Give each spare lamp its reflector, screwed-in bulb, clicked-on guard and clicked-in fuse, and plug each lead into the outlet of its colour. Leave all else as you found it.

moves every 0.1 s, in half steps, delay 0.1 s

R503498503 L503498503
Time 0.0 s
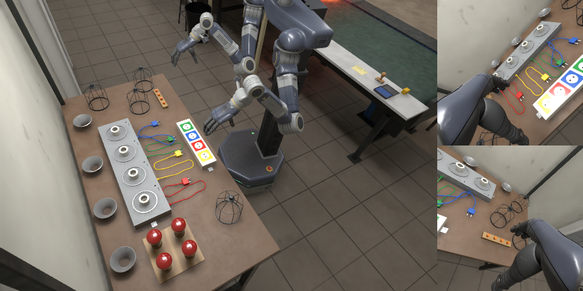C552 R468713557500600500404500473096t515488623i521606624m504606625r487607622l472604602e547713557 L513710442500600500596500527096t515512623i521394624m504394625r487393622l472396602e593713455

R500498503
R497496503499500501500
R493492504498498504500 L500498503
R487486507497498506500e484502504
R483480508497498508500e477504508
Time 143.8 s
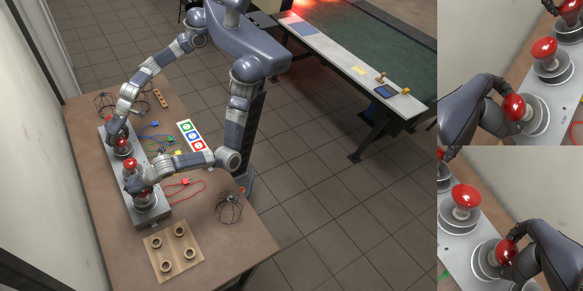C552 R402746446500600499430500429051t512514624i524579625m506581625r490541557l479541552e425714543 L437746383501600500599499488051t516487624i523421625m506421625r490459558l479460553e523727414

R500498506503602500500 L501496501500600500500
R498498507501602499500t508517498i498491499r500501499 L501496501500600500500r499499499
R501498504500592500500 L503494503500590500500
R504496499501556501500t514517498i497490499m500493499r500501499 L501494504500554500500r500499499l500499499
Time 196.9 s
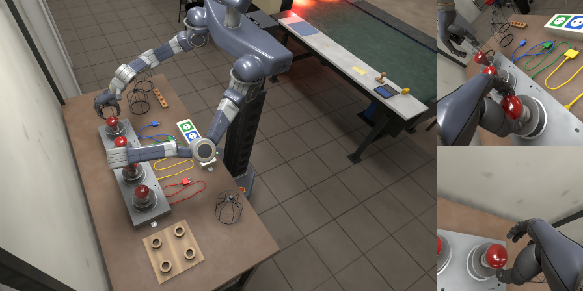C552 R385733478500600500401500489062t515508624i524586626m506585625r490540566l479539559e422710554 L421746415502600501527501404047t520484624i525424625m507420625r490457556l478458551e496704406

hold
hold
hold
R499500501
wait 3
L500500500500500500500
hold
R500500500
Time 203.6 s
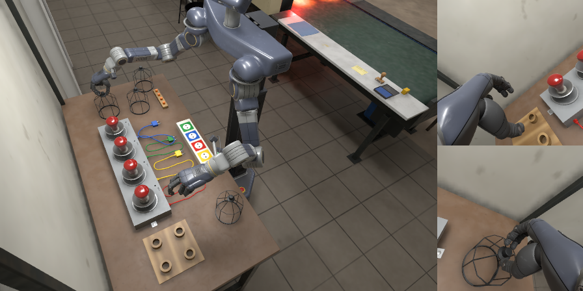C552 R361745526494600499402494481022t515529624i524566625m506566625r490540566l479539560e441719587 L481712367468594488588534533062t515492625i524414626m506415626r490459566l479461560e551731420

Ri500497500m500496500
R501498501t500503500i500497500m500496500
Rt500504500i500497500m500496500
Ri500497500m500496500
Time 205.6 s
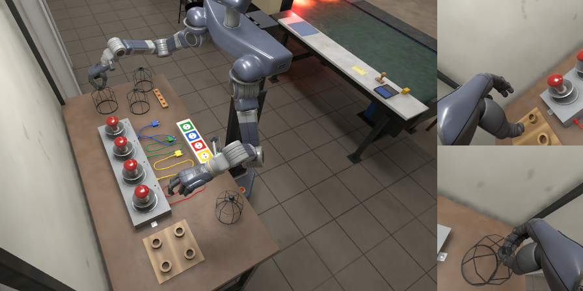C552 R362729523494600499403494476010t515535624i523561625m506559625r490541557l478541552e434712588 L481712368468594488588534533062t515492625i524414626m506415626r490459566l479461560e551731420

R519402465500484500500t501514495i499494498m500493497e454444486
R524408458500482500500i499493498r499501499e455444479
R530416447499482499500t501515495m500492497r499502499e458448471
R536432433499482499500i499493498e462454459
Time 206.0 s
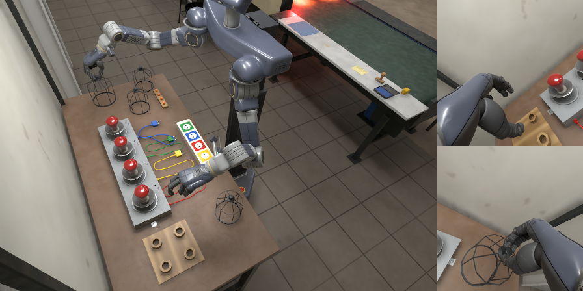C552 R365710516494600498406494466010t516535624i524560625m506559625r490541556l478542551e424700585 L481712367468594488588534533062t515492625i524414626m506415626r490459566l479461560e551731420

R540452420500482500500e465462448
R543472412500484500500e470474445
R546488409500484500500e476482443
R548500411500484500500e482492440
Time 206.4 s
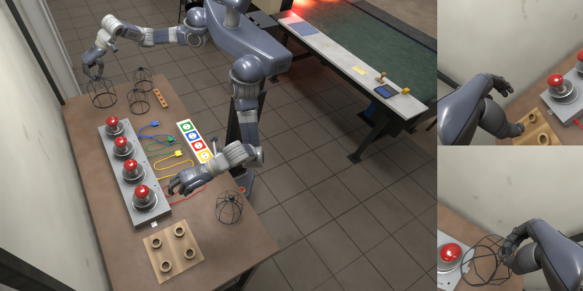C552 R375697497495600497412494452009t516535624i524560625m506559625r490543556l478542551e416691574 L481712367468594488588534533062t515492625i524414626m506415626r490459566l479461560e551731420

R545512416500486500500e487500443
R530544441500490500500e499520467
R518574469e512540492
R507586490497498500500e521554510
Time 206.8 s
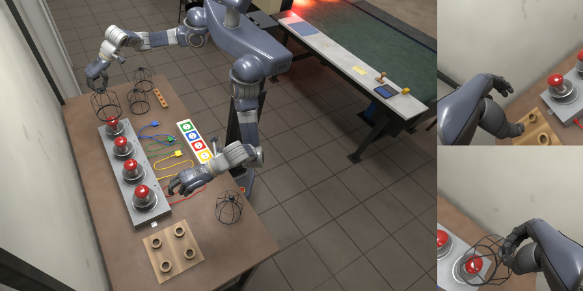C552 R383699480495600497418494444009t516535624i524560625m506559625r490543556l478542551e414691563 L481712367468594488588534533062t515492625i524414626m506415626r490459566l479461560e551731420

R501582501e524552513
R501558504
R503530503
hold
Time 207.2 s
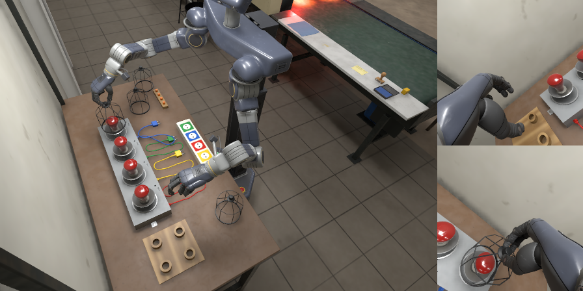C552 R384718478495600496418494442009t516535624i524560625m506559625r490543556l478542551e418702566 L481712367468594488588534533062t515492625i524414626m506415626r490459566l479461560e551731420

R501500501
hold
hold
hold
R501506504503500503500
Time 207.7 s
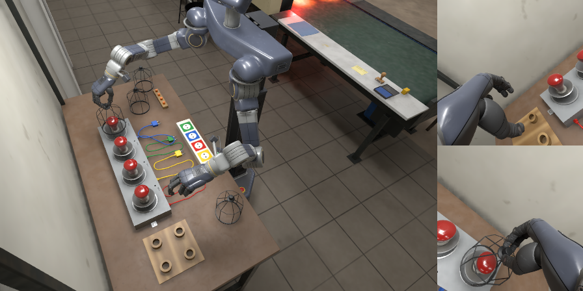C552 R384719478495600496418494442009t516535624i524560625m506559625r490543556l478542551e419702566 L481712367468594488588534533062t515492625i524414626m506415626r490459566l479461560e551731420

R501518504504500504500
R501538501503500503500
R501552501501500501500t500515495m499491496
R500548503
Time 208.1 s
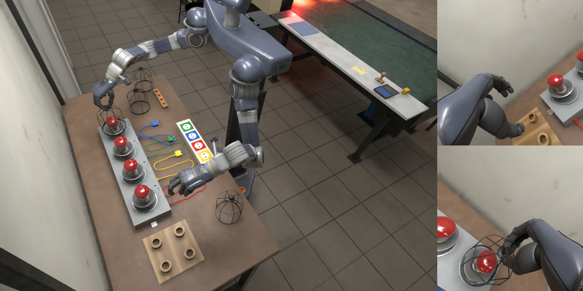C552 R384724478493600499419494442009t516535624i524560625m506559625r490543556l478542551e420705566 L481712367468594488588534533062t515492625i524414626m506415626r490459566l479461560e551731420

R501536504e510514507
R503530503
R501526501
R501526501
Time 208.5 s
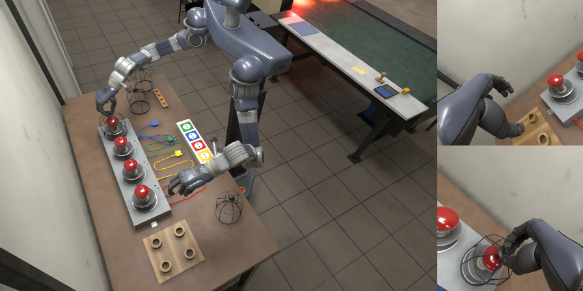C552 R384733478493600499419493442009t515535624i524560625m506558625r490543556l478542551e423709568 L481712367468594488588534533062t515492625i524414626m506415626r490459566l479461560e551731420

R500536503
R499542501t501514495i499495498m500494497
R497546503t501509498i499498499m501496499r500500501
R497548503t501507498m501497499r500499502l501499502
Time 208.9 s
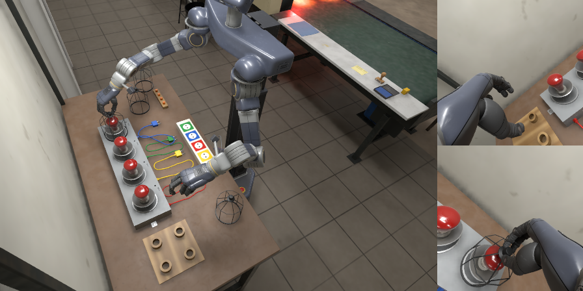C552 R385733478491600498419492442009t515534624i524560625m505558625r490543556l478542551e424710568 L482711368467594488588535533062t515492625i524414626m506415626r490459566l479461560e550731420

Rr500499503l501499503
hold
Rr500499502
R493504498500500500500
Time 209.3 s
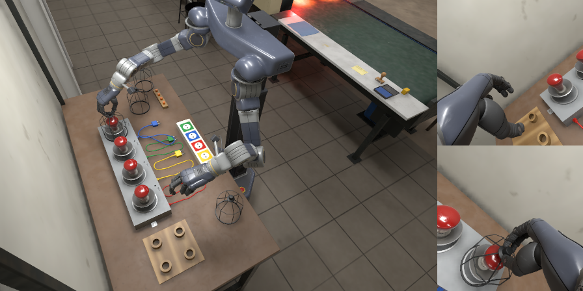C552 R385734478491600498419491442010t515534623i523561625m506559624r490542559l479541554e424710568 L482711368467594488588535533062t515492625i524414626m506415626r490459566l479461560e550731420

hold
R494506500t500509498r500500501l500500501
Rt500510498i500499500
hold
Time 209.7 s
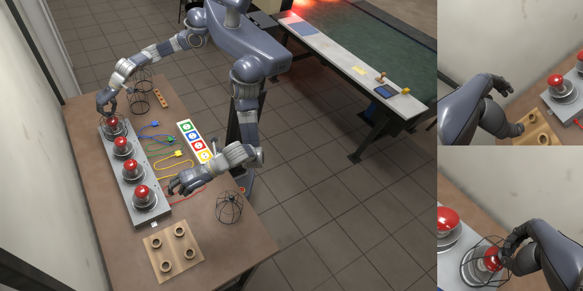C552 R384733478492600498419492442011t515532624i523559624m506557624r490541560l478541554e423710568 L481712367468594488588534533062t515492625i524414626m506415626r490459566l479461560e551731419

Ri500498500
Rm500497499
R499500501t500509498
hold
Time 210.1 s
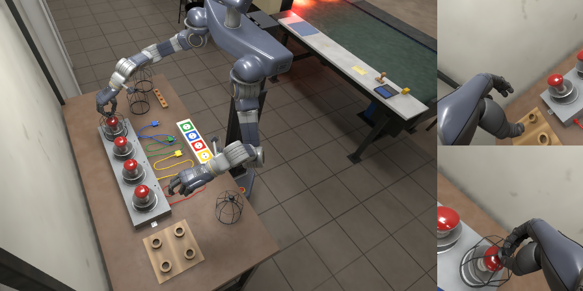C552 R384733478491600498419492442011t515532625i523559625m507558625r490541561l478540555e424710568 L481712367468594488588534533062t515492625i524414626m506415626r490459566l479461560e551731419

hold
Rt501512497i500497499m499496499r500500499
R501498501
Rt501514496i499496499m500495498r500501498l501500498
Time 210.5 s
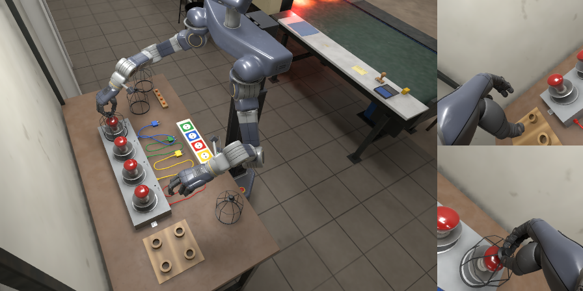C552 R384733478491600498419492442010t515533625i524559625m506557625r490541560l478540555e424710568 L481712367468594488588534533062t515492625i524414626m506415626r490459566l479461560e551731419

hold
Rt501515495i499495498m500494497r500501498l500501498
Rt501516495
Rt500509497i499497499m500496498
Rt500501500i499500500m500499500r500500501l500499501
Rt500498500i500502500m500501500
Rt500498500i500503500m500503500
Rt500497500i500504500m500504500
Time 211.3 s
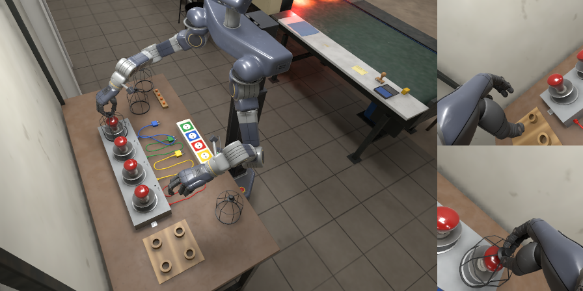C552 R384733478491600498419492442013t515531625i523560625m506558625r490542559l478541553e424710568 L481712367468594488588534533062t515492625i524414626m506415626r490459566l479461560e551731419

Rt500494500i500507501m500509500r500499501l501500501
Rt500494499m500508500r500498503l501499503
Rt500497499r500498504l501499504
Rr500498503l500499504
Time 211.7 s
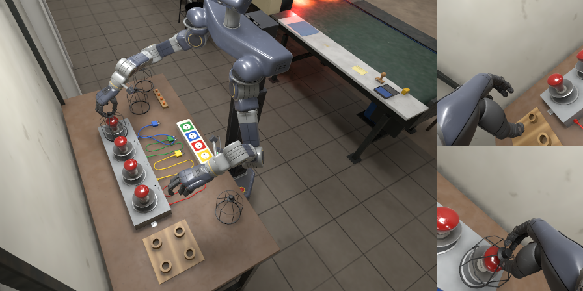C552 R384733478491600498419492442026t515526625i523567626m506566625r490541560l479540555e424710568 L481712367468594488588534533062t515492625i524414626m506415626r490459566l479461560e551731420

Rr500499503l500500502
R503508503r500500502l500500502
R503524503501500499500
R501522504503500497500r500501502
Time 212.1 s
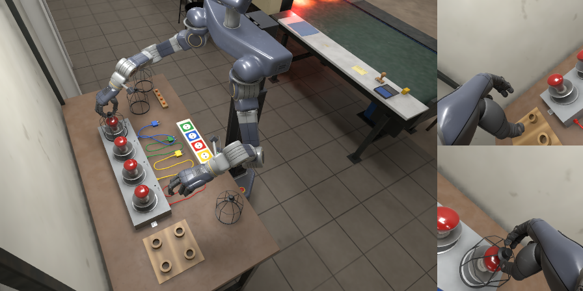C552 R384734478491600498419492442028t515525624i523567626m506568625r490540564l478539559e424711568 L481712367468594488588534533062t515492625i524414626m506415626r490459566l479461560e551731420

R503502506t500501501
R501476504i500500499r500500501
R501442504
R508430523497492500500e485470514
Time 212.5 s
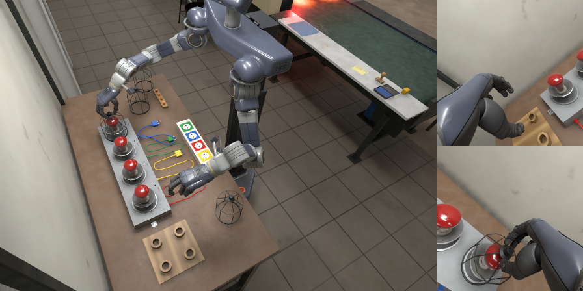C552 R384733478493600499419494442028t515525625i523568626m507568625r490540566l478539560e423710567 L481712367468594488588534533062t515492625i524414626m506415626r490459566l479461560e551731420

R520450559499478499500e508486555
R524474587499468499500e533506582
R526490597499466499500e551518589
R527498598499464499500e560520584
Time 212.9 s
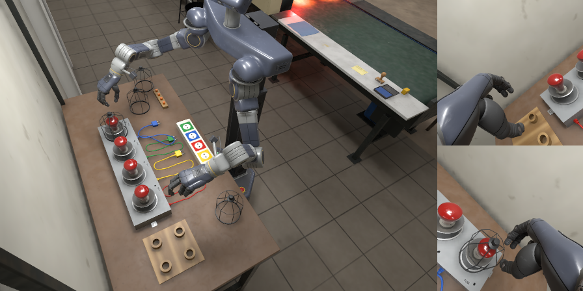C552 R388722489493600498428493431028t515525625i523568625m506568625r490540566l478539560e425708578 L481712367468594488588534533062t515492625i524414626m506415626r490459566l479461560e551731420

R526500597499462499500
R527504596500464497500
R526508594500464497500
R526518591500462497500
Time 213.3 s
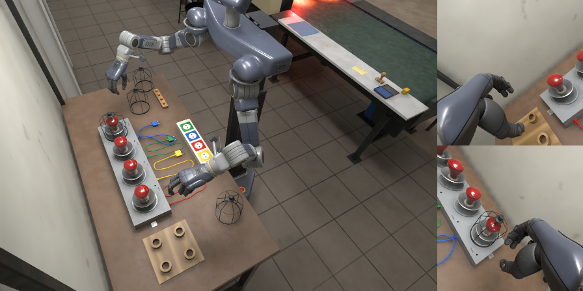C552 R393722510495600495449493414028t515525625i523568625m506568625r490540566l478539560e440712595 L481712367468594488588534533062t515492625i524414626m506415626r490459566l479461560e551731419

R524532590500462497500
R522544584501464499500
R522554578501466499500
R518562563501472499500e545516510
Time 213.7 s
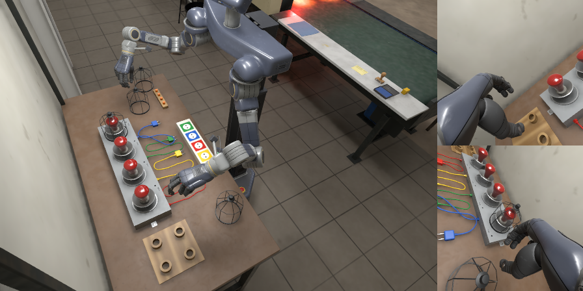C552 R398729529497600494475493404028t515525625i523568625m506568625r490540566l478539560e454717602 L481712368468594488588534533062t515492625i524414626m506415626r490459566l479461560e551731419

R510568534501484499500e535518500
R504558513501494499500
R501534501
R500514500
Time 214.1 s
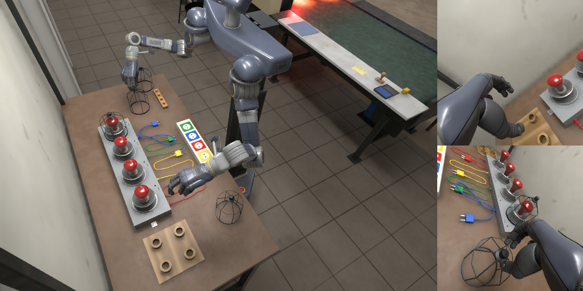C552 R401741538499600494488494401028t515525625i523568625m506568625r490540566l478539560e463722602 L481711368468594488588534533062t515492625i524414626m506415626r490459566l479461560e551731419

R501504501
hold
hold
hold
R503498500t500506500i500497501m500495500
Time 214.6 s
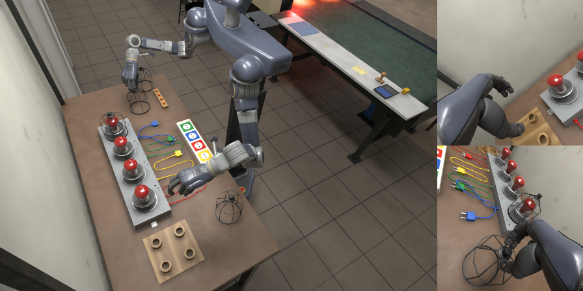C552 R401745538499600494488494401028t515525625i523568625m506568625r490540566l478539560e464722601 L481712368468594488588534533062t515492625i524414626m506415626r490459566l479461560e551731419

hold
R504500502t500506500i500495500m500495500
Rt500506500i500493500m500495500
Rt500506500i500494500m500495500
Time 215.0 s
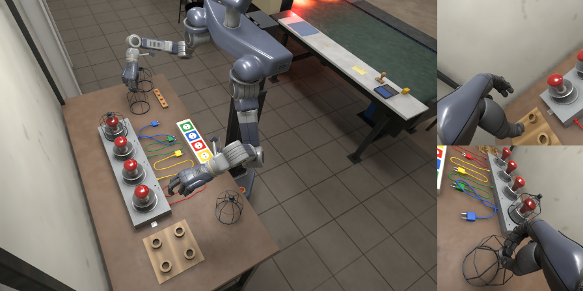C552 R401745538499600494488494401017t515531625i523564626m506563625r490540566l478539560e464723601 L481712367468594488588534533062t515492625i524414626m506415626r490459566l479461560e551731419

Rt500504500i500494500m500494500
R501500501t500501499i500493499m500493499
Ri500498499m500493499
Rm500492499
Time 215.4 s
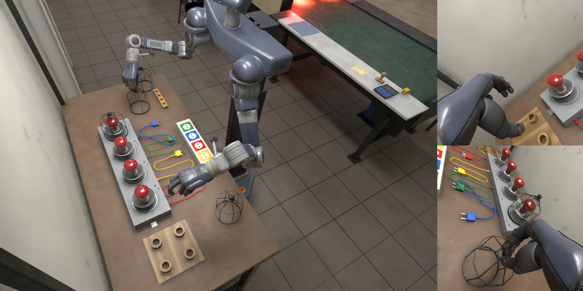C552 R401744538499600494488494401012t515531625i524557626m507559626r490540566l478539560e464723601 L481712367468594488588534533062t515492625i524414626m506415626r490459566l479461560e551731419

Rt501510498i500497499m499498499
Rt501517496i499494499m499497498r500500498l500500498
Rt502523493i499492498m499494496r500500497l501500497
Ri498492497m500491495r500500497
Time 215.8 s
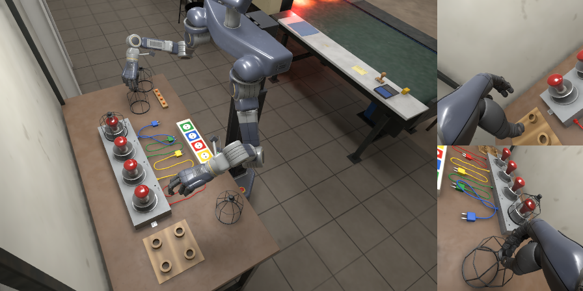C552 R401744538499600494488494401011t515531625i524556625m506559626r490540566l478539559e464723601 L481712368468594488588534533062t515492625i524414626m506415626r490459566l479461560e551731419

Rr500500497l501501497
Rt502519494r500500497
R500496500m499492497r500500497l500500498
R503486497r500500497l500500498
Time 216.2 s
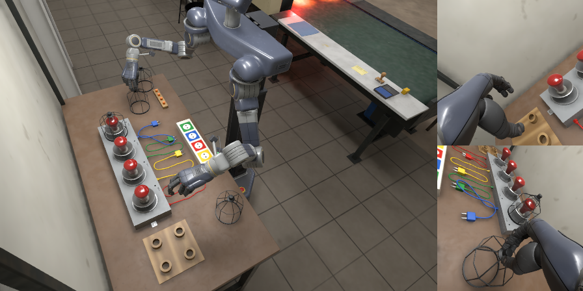C552 R401744538499600494488494401009t515533625i524556625m507558625r490540561l479540555e464723601 L481712367468594488588534533062t515492625i524414626m506415626r490459566l479461560e551731419

R516464482499502501500
R531444463499504501500i498491497r500501497l500501498
R546446440500506500500
R554458427500508500500e478496494
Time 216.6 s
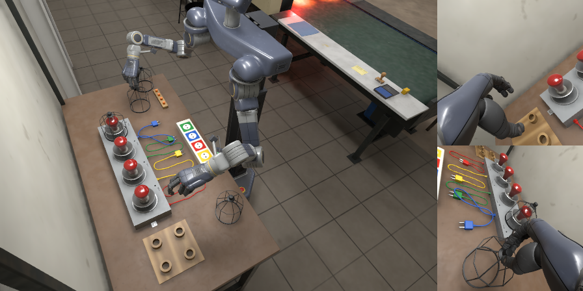C552 R405736532499600494486494401009t515533625i524556626m506558626r490541558l479540553e462722601 L481712368468594488588534533062t515492625i524414626m506415626r490459566l479461560e551731419

R559464420500508500500r499501499l500501499
R557462418500510500500
R553464417499510499500
R548464414499510499500r500502499
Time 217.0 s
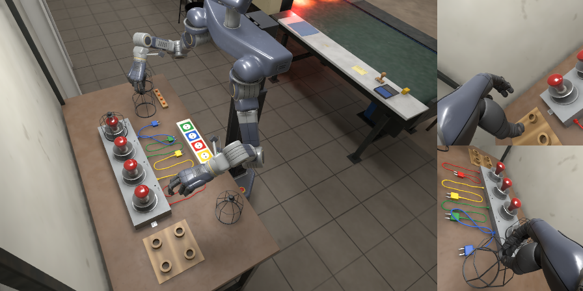C552 R416729517498600495480494402009t515533625i524556626m506558626r490541557l478541552e455721599 L481712367468594488588534533062t515492625i524414626m506415626r490459566l479461560e551731419

R541464412500510500500
R535464409499510501500e408464441
R528464405497510500500e409458427
R522464404499510499500e413456408
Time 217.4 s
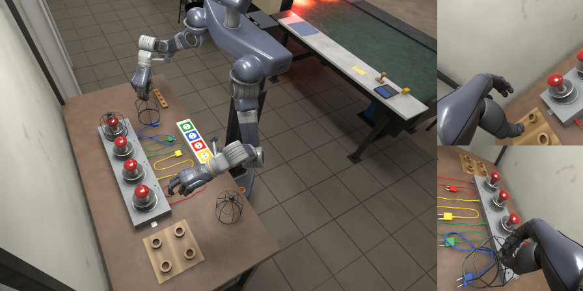C552 R425721497498600495473495404009t515533625i524556626m506558626r490543556l478542551e437715588 L481712367468594488588534533062t515492625i524414626m506415626r490459566l479461560e551731419

R515466403499510499500e424454399
R511466401499508501500
R506468401499508501500
R501468402497510500500
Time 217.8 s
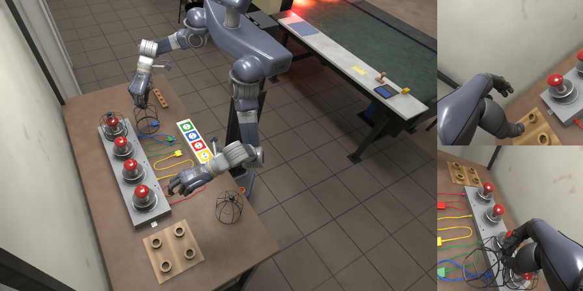C552 R428712472498600495466494406009t515533625i524556626m506558626r490543556l478542551e420705566 L481712367468594488588534533062t515492625i524414626m506415626r490459566l479461560e551731419

R496468402499510499500
R489470403500508500500e486450406
R484472405499508501500e495450411
R481472405499510501500e504456414
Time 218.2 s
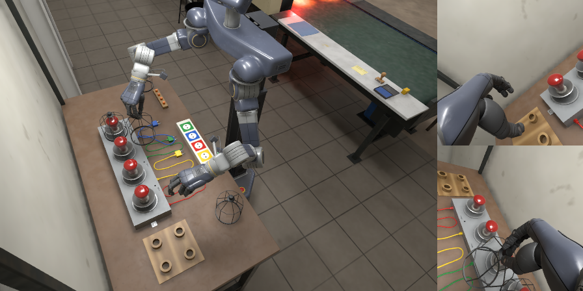C552 R427706450498600495459495409009t515533625i524556626m506558626r490543556l478542551e414694544 L481712367468594488588534533062t515492625i524414626m506415626r490459566l479461560e551731419

R480472403499510501500e511458415
R479472405499510501500e518458417
R479474405499508501500i498490496m500493497e525462421
R480486412499508501500e529464426
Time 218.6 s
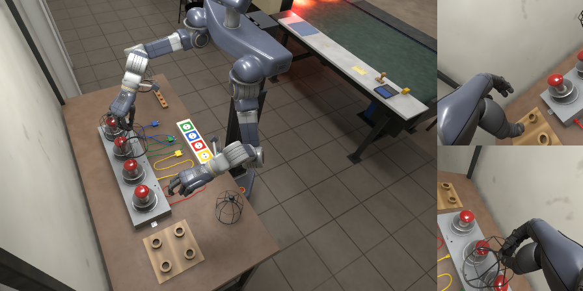C552 R423701430497600495453495412009t515533625i524556626m506558626r490543556l478542551e417684524 L481712367468594488588534533062t515492625i524414626m506415626r490459566l479461560e551731420

R485526437499506501500
R490566466499504501500
R492586488
R496584501
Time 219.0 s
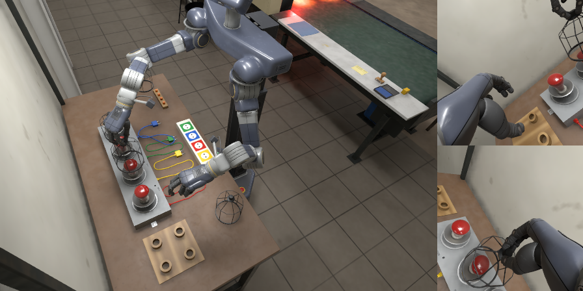C552 R420708414497600496449495414009t515533625i524555625m507558626r490543556l478542551e422683513 L481712367468594488588534533062t515492625i524414626m506415626r490459566l479461560e551731419

R500558506
R501530504
Re498500504
R503502503
